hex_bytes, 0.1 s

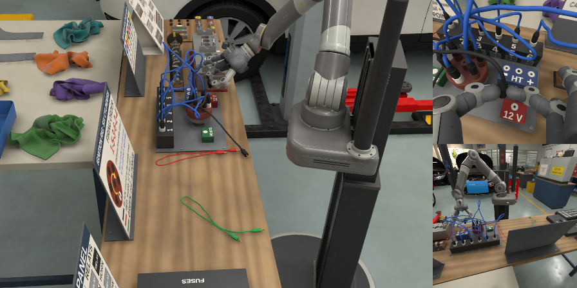R 9 1041 1816, -75 62 -23, -30 -1 95, 8, tips 0 -19 159, 30 94 176, 0 12 161, -30 95 177. Base. Camera 1171, 2 60 80, 100 -3 0

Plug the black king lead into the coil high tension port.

83984F88A7ED8957FEFFF800800800800800800800800800800800800800800800
